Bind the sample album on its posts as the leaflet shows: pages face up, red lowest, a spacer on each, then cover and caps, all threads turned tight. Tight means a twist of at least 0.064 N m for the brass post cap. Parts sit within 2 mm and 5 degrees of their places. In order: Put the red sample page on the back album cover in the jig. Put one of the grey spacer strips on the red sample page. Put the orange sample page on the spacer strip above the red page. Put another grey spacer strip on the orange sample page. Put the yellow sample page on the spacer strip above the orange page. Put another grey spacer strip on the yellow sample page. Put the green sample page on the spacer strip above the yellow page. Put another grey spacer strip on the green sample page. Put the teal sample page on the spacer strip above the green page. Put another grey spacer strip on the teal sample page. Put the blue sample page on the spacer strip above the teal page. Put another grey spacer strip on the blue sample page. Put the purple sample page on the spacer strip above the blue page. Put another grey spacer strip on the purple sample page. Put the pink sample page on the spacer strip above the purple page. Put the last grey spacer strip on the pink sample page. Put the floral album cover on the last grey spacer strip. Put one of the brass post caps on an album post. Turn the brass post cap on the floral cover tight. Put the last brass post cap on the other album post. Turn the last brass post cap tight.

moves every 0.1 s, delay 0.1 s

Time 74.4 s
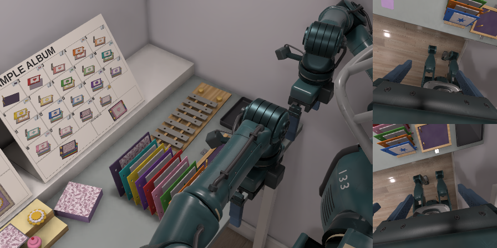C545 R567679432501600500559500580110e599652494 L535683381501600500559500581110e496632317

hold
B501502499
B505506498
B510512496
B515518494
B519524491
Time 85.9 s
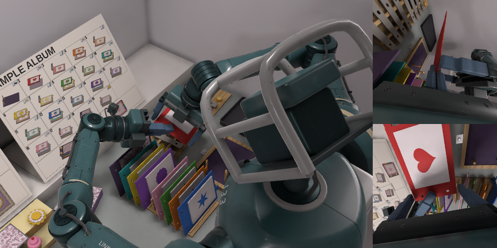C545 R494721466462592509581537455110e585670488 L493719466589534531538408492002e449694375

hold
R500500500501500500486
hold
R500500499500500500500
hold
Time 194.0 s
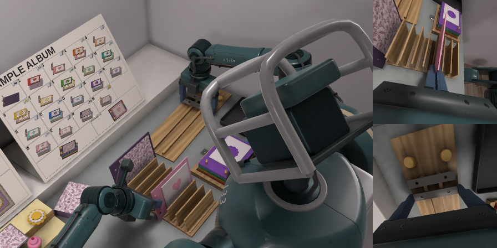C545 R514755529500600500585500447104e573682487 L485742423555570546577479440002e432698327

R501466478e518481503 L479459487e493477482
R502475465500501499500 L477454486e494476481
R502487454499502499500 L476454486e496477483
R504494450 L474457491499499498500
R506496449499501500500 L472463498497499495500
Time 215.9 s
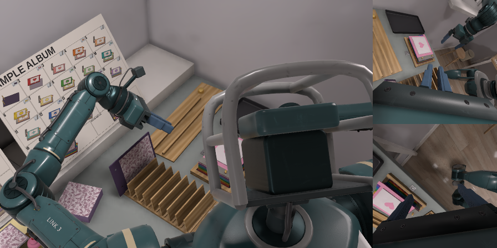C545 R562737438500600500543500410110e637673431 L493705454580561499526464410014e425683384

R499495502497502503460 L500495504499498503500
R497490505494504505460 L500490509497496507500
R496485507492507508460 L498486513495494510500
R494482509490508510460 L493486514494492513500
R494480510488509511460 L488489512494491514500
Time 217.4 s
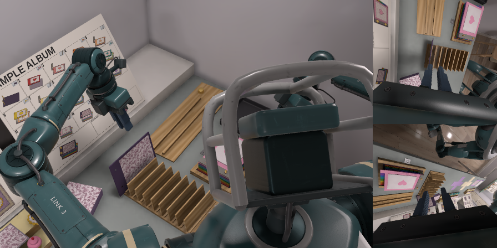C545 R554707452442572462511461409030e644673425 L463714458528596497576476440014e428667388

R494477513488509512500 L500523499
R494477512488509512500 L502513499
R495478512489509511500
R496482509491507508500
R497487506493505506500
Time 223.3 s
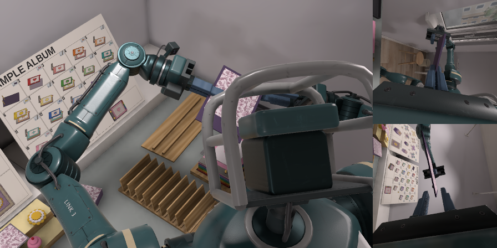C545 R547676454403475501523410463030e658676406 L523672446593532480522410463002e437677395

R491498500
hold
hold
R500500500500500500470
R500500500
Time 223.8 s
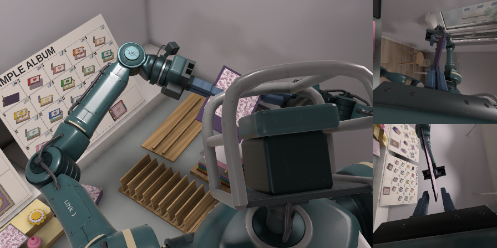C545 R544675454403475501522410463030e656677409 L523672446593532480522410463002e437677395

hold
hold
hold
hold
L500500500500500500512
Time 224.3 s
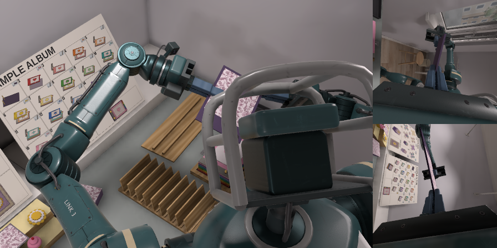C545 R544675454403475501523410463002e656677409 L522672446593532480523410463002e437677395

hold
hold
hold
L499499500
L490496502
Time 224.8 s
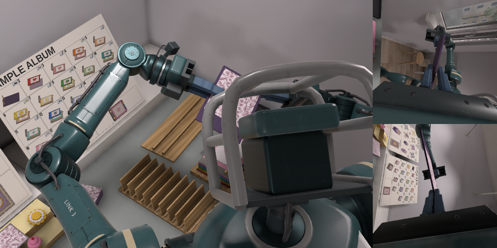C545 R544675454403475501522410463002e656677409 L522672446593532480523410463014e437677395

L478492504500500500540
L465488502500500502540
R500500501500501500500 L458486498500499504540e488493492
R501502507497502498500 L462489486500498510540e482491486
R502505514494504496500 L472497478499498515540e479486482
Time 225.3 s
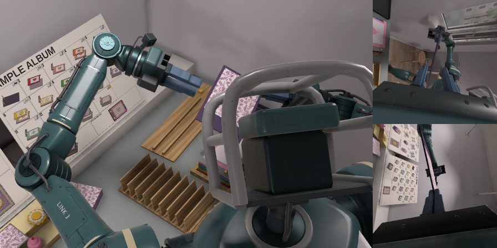C545 R544675455403476502522410463002e656677409 L507666447591536481527411463039e433674393

R504509523491507493500 L486510483500498518540
R506514529489509491500 L499524495500498519540
R508524533488509490500 L508535506499498519540
R510534534488509491500 L513541512499498518539
R510542529490508493500 L516544515500498518500
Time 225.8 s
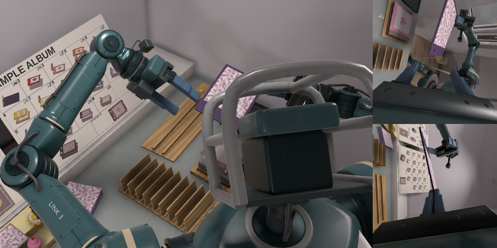C545 R547684469402492519504402479002e656676409 L504677442575564484556425465084e429669389

R510548524492506494500e495504508 L518547517501498519500
R509551518495504496500 L519547518500497519500e524495517
R509551514498502498500 L519547518500497518500e529496520
R508553510498501499500 L519546518500498518500e532497518
R508552510499501499500 L519547518501498518500
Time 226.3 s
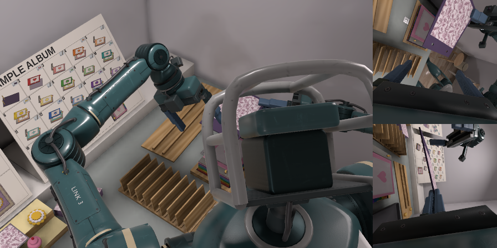C545 R553713479404502527495401489002e652682414 L515705453548587486581451468110e445667401

R508551509499501499500 L518546518501497519500
R507547508499501499500 L518545518501497519500
R505539506 L518545517500497518500
R502527503 L517542516500498517500
R501513501 L513533513500498513500
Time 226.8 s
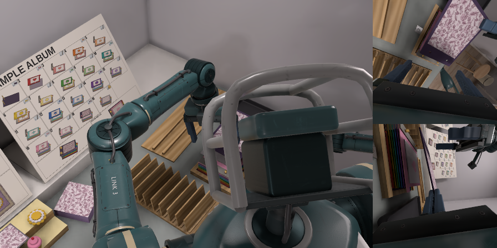C545 R556734483404504527493401491002e648691417 L523727461519597487593478472110e465670408

R500504500 L509522509501499509500
L504512504501499505500
L502504501
hold
hold
hold
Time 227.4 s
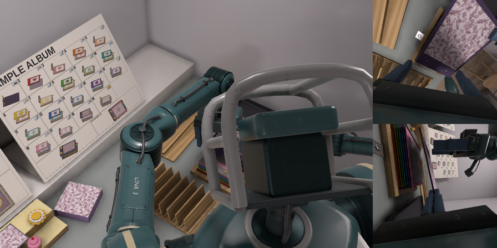C545 R556737483404504528493401491002e646692418 L527735464508599488596489473110e480673410

hold
R497501495
R493503490
R491504487500501500500
R490505486
R492506488
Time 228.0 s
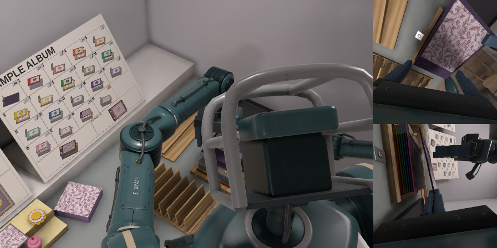C545 R553738478404504528493401491002e647693417 L527735464508599488596489473110e480673410

R494507492
R497505496
hold
hold
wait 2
R500501500
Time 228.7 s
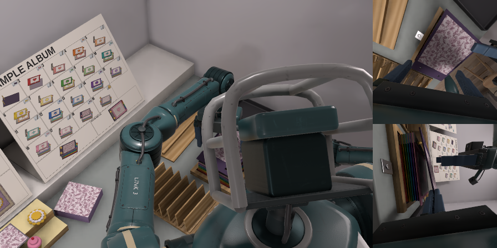C545 R551740475404504528493401491002e647695416 L527735464508599488596489473110e480673410

R501502500
R500504500
R500506500
R500507500
R500507500
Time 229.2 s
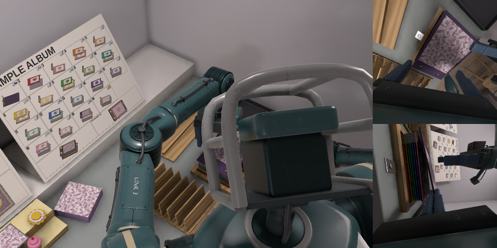C545 R551742475404504528493401491002e646696416 L527735464508599488596489473110e480673410

R500504500
hold
hold
hold
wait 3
R500500500500500500510 L492494500500502500500
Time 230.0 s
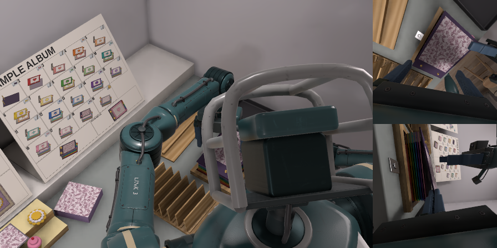C545 R551743475404504528493401491002e646697417 L527735464508599488596489473110e480673410

R500499500500500500508 L482487499500504500500
L471479498500506499500
L465474497501508499500
L461472497501509499500
R501499500 L461471497500510499500
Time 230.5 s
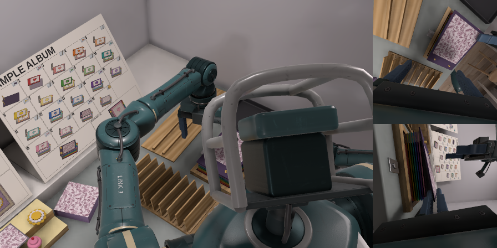C545 R551743475404504528493401491010e646696417 L512724463508599489592488462110e465668408

R506500498 L460471497500510499500e472482491
R513500496 L461471497500509499500
R522501493 L460470496500509499500
R525499492501499499500 L461470496501509499500
R515491496503497495500 L462472497501509499500
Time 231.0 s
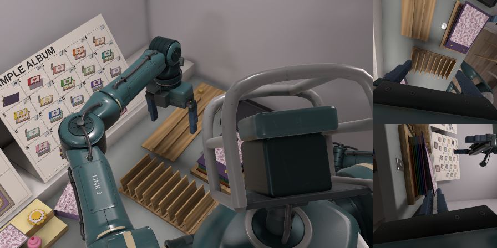C545 R559743473404504528493401490010e650693413 L490708461508599489583487446110e451660402

R501482501506494490500 L464473497500508500500
R486475505508492487500 L471479498500506500500
R477472507509492486500 L480486499500505500500
R474471509509492485500 L490493499
R474471510509491485500
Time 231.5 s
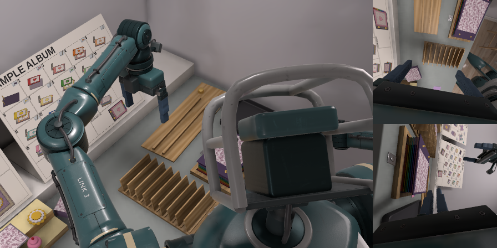C545 R552730476404523517473407475010e650684416 L477698460508599488577487437110e445656399

R474471509509491486500e486476521 L500500500
R474471509509491486500
R474471509509492485500
R474472510509492485500
R475471510509492485500
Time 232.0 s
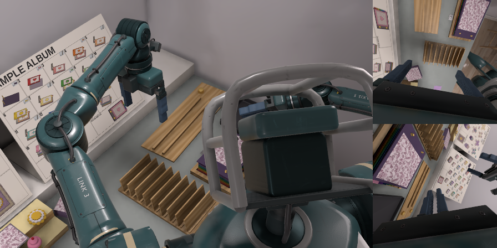C545 R539717480411544508457421456010e643674425 L477698460508599488577487438110e445656399

R476471510509492485500
R475471510510491485500
R475472510509491485500
R476473510509492485500
R478475510508492485500
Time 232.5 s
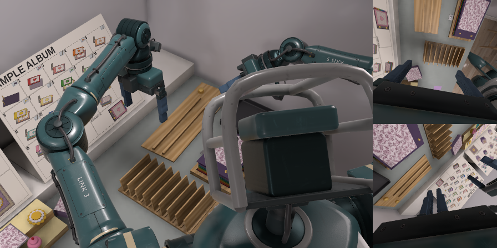C545 R526701486425566504447443437010e627657436 L477698461508599488577487438110e445656399

R481481508507492484500
R485488506506493483500
R490496504505494483500e464479503
R495504502504495482500e466482501
R500512500502496481500
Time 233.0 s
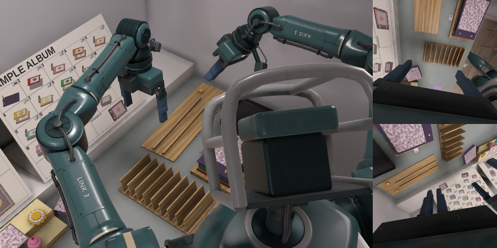C545 R518695490451587504442471424010e603643440 L477698460508599488577487438110e445656399

R503518498500497481500
R507524496499498481500
R510528495499499481500
R511529494499499481500
R511527495499499482500
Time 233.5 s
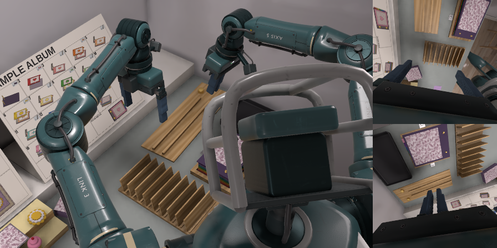C545 R522707488484599501439491421010e590641441 L477698460508599488577487438110e445656399

R508521496499499486500
R506514497499499490500
R503507498500500495500
hold
R500500500500500500500
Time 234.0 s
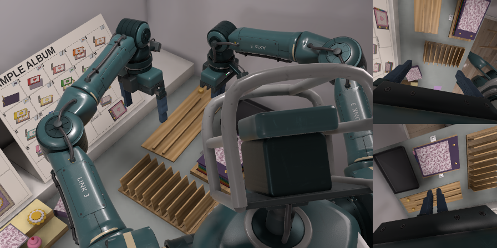C545 R525714487500600500439500421010e584643441 L477698460508599488577487438110e445656399

hold
B500500501
R500500500 B501497508
B503492520
B506486534
B508481547
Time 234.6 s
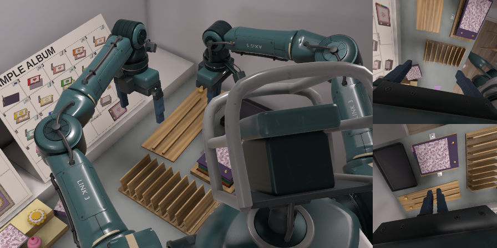C545 R520714488500600500443500418010e580643445 L473698459508599489580487442110e444656396

B510476559
B512473567
B513471572
B514471574
B514472574
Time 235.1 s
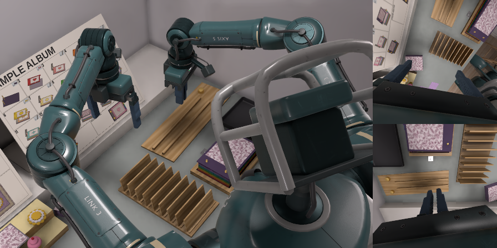C545 R497714490500600500463500407010e568643460 L458698452511599491591487461110e444656385

B513473571
B511475564
B509478554
B507483543
B505488530
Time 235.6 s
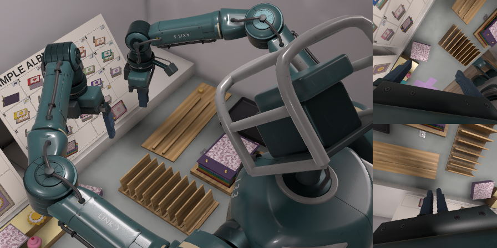C545 R473714486500600500486500401010e547643474 L444698440512599493598487483110e446656371

B502494516
hold
hold
hold
hold
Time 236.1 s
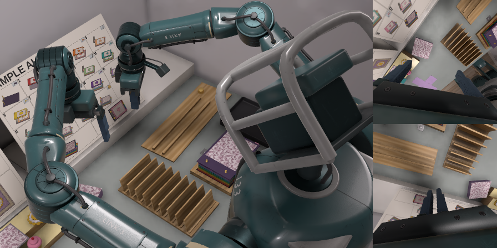C545 R469714485500600500490500401010e542643477 L442698437513599494598487487110e447656368

R500501500 L500501500
R500505500e500505500 L500505500e500505500
R500512500e500512500 L500512500e500512500
R500520500e500519500 L500520500e500519500
R500525500e500523500 L500525500e499523499
R500526500e499524501 L500526500e499525499
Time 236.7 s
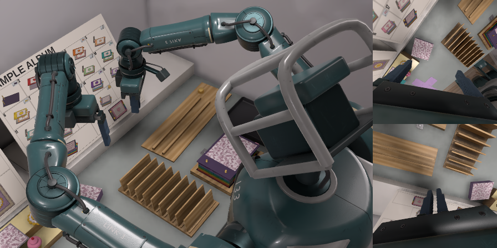C545 R469720485500600500490500401010e542650477 L442705437513599494598487487110e447663368

R500523500e500522500 L500523500e499522500
R500521500e500521500 L500521500e500521500
R500521500e500521500 L500520500e500521500
R500520500e500520500 L500520500e500520500
R500520500e500520500 L499520500e500520500
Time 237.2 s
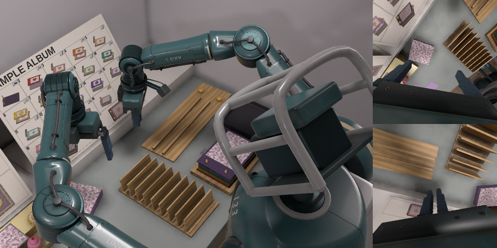C545 R469732485500600500490500401010e542660477 L442716437513599494598487487110e447673368

R500518500e500519500 L500518500e500519500
R500513500e501516499 L500513500e501516501
Re501509499
hold
hold
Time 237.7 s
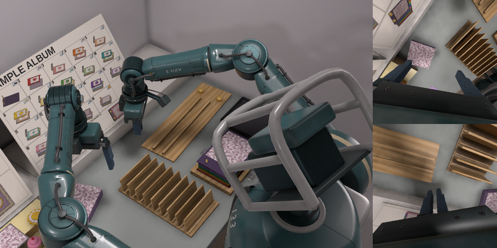C545 R469739485500600500490500401010e542668477 L442723437513599494598487488110e447681368

hold
R500501500
R502500502500499500524
R508498509500496500500
R515495519500491500500
